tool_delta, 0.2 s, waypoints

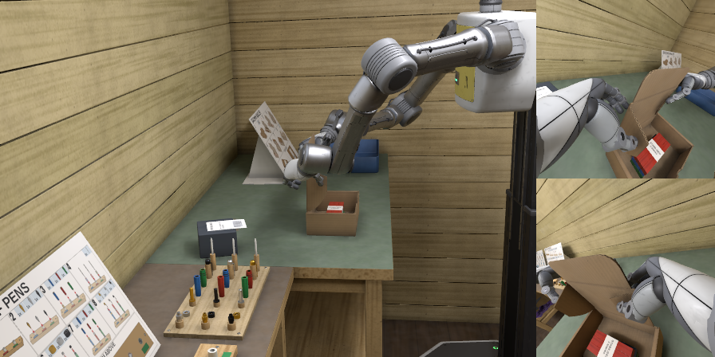R 120 544 2036, -1 57 -82, -100 4 3, 3, tips 16 36 133, 26 56 134, 6 56 134, -11 56 129. L 99 545 1867, 40 64 65, 85 0 -52, 56, tips 13 -14 134, 25 -86 135, 6 -86 135, -11 -87 131. Base. Camera 720, -1 27 96, 100 5 0

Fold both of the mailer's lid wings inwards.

R499499501500500500497t494527489i496488495m500491495r500500500 L500501499500500500497t501498500i500501500m500500500r500500500
